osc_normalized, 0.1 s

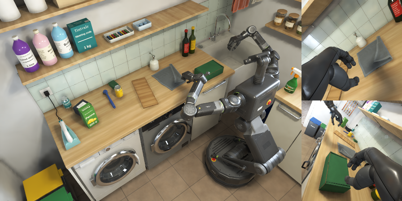R 477 -281 254, 12 36 -93, 28 88 38, 23, tips 15 28 125, 23 66 125, 6 65 125, -10 40 66, -22 39 60. L 468 259 191, 42 0 -91, -91 0 -42, 30, tips 15 -24 124, 24 -69 125, 6 -69 125, -10 -40 66, -21 -39 60. Base. Camera -562 1220 1401, 60 -35 -72, -57 -82 -8

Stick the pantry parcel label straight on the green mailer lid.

[-0.002, -0.001, 0.001, 0.000, 0.000, 0.000, 0.53, 0.000, 0.000, 0.000, 0.000, 0.000, 0.000, 0.000, 0.000, 0.000, 0.000, 0.000, 0.000, 0.000, 0.000, 0.000, -0.002, -0.001, 0.001, 0.000, 0.000, 0.000, 0.37, 0.000, 0.000, 0.000, 0.000, 0.000, 0.000, 0.000, 0.000, 0.000, 0.000, 0.000, 0.000, 0.000, 0.000, 0.000, 0.006, 0.027, 0.002]
